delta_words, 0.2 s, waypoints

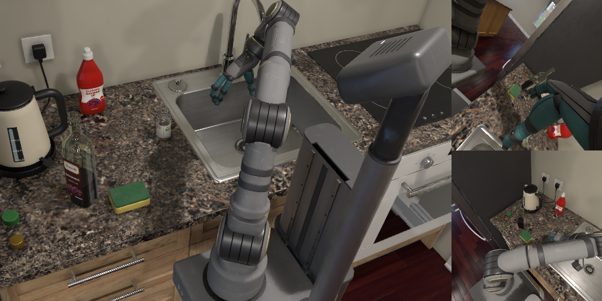R 99 760 1006, 0 100 0, -89 0 -45, 81, tips 13 -10 103, 18 89 104, 3 90 105. Camera 1056, 7 68 73, 99 -10 0

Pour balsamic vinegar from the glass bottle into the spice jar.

R right 0
